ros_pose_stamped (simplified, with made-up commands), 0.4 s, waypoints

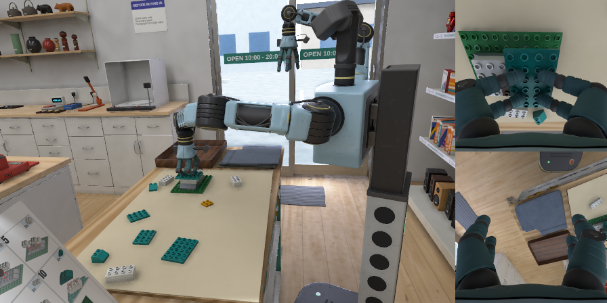R 358 -310 427, 0 0 -100, 0 100 0, 112, tips 19 -66 131, 19 66 131, -19 66 131, -19 -66 131. L 565 190 61, -1 1 -100, -35 94 1, 14, tips 19 15 109, 19 -15 109, -19 -15 109, -19 15 109. Base. Camera -171 1039 518, 52 -80 -31, -85 -53 -6
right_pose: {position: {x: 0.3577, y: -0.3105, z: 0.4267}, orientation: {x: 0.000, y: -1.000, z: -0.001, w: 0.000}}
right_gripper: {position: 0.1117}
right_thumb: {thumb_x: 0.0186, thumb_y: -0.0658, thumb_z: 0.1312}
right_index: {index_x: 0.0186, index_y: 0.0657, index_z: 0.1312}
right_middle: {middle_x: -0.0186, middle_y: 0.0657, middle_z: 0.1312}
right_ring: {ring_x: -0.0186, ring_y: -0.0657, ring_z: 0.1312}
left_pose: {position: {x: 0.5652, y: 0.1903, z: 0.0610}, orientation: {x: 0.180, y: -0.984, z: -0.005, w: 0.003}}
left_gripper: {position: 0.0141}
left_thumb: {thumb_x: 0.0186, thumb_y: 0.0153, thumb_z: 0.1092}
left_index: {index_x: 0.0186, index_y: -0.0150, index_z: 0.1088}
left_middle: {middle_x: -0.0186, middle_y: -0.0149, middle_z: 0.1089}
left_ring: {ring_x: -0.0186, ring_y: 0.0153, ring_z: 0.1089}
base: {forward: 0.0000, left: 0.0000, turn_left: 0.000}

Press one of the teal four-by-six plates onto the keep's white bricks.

right_pose: {position: {x: 0.3588, y: -0.3108, z: 0.4262}, orientation: {x: 0.000, y: -1.000, z: -0.001, w: 0.001}}
left_pose: {position: {x: 0.5633, y: 0.1912, z: 0.0402}, orientation: {x: 0.180, y: -0.983, z: -0.041, w: -0.007}}
left_gripper: {position: 0.0000}
left_thumb: {thumb_x: 0.0186, thumb_y: 0.0091, thumb_z: 0.1055}
left_index: {index_x: 0.0186, index_y: -0.0063, index_z: 0.1033}
left_middle: {middle_x: -0.0186, middle_y: -0.0062, middle_z: 0.1034}
left_ring: {ring_x: -0.0186, ring_y: 0.0071, ring_z: 0.1034}
